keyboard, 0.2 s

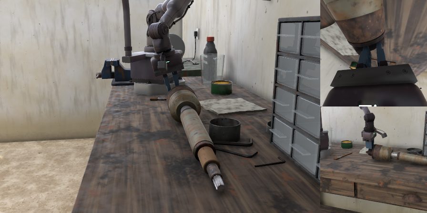R 37 192 1019, 23 97 10, -97 24 -4, 17. Camera 1169, -1 25 97, 100 2 0

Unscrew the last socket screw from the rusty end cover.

> a3 f1 i1 e1 l18 z6
